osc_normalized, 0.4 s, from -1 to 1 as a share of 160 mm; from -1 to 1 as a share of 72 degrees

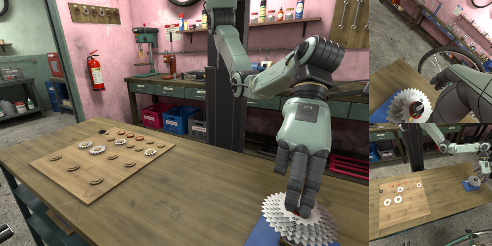R 772 309 182, 1 -4 -100, 98 -18 2, 115, tips 20 -12 148, 30 125 149, 8 120 150, -13 48 79. Base. Camera 1150 226 450, -86 -36 -37, -36 93 -5

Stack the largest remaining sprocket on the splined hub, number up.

[-0.003, -0.012, 0.006, 0.000, 0.000, 0.000, -1.00, -0.001, 0.021, 0.002, 0.003, -0.004, 0.001, -0.001, -0.003, 0.002, 0.000, 0.000, 0.000, 0.000, 0.000, 0.000]
